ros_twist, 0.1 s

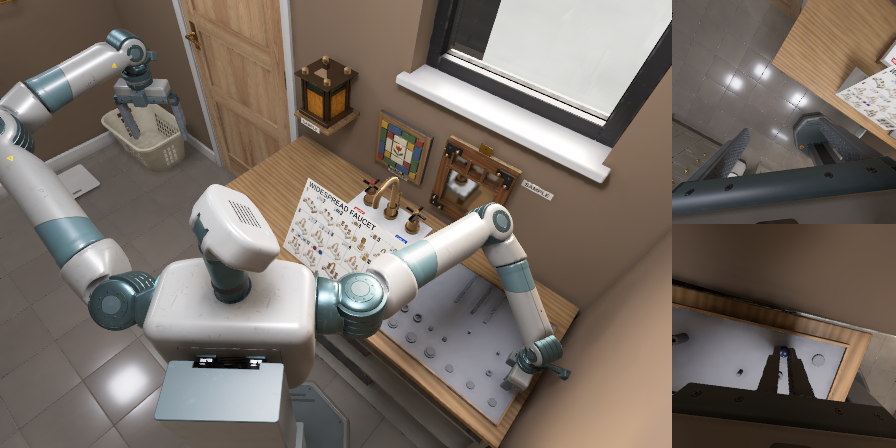R 82 -718 35, 0 0 -100, -81 59 0, 14. L 605 321 515, 0 0 -100, 0 -100 0, 128. Base. Camera -328 -185 1279, 63 -1 -78, 2 -100 2

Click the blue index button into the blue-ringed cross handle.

right_twist: {linear: {x: 0.090, y: 0.036, z: 0.090}, angular: {x: 0.00, y: 0.01, z: 0.22}}
right_gripper: {position: 0.000}
left_twist: {linear: {x: 0.000, y: 0.000, z: 0.000}, angular: {x: 0.00, y: 0.00, z: 0.00}}
left_gripper: {position: 0.128}
cmd_vel: {linear: {x: 0.000, y: 0.000}, angular: {z: 0.00}}
